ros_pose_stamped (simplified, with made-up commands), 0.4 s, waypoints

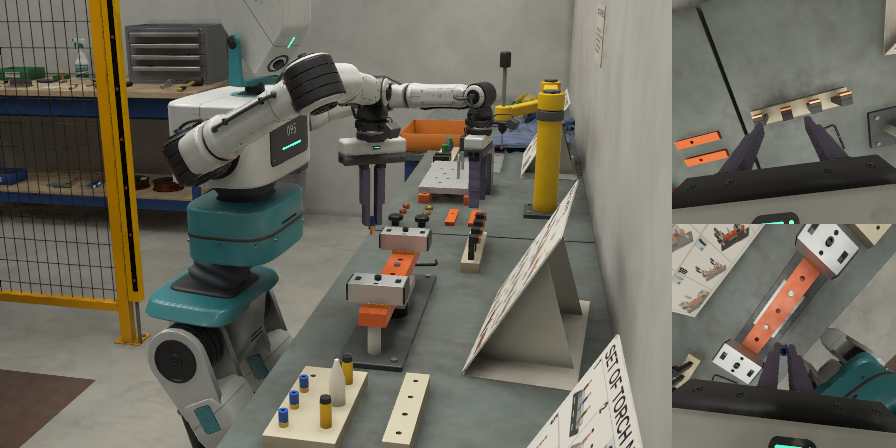R 326 -13 195, 0 -1 -100, -82 -57 1, 14. L 470 428 137, 0 0 -100, -3 -100 0, 75. Base. Camera 774 -1536 649, -31 91 -28, 95 32 -1
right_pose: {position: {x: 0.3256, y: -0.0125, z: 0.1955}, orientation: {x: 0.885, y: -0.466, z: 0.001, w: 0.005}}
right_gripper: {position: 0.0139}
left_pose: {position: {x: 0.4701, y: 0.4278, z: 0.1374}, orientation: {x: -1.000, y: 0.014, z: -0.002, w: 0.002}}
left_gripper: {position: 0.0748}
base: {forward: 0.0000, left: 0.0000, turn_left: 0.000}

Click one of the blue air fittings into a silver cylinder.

right_pose: {position: {x: 0.3590, y: 0.1012, z: 0.2065}, orientation: {x: 0.885, y: -0.466, z: 0.000, w: -0.001}}
right_gripper: {position: 0.0000}
left_pose: {position: {x: 0.4699, y: 0.4278, z: 0.1372}, orientation: {x: -1.000, y: 0.014, z: -0.002, w: 0.001}}
base: {forward: 0.0000, left: 0.0001, turn_left: 0.000}
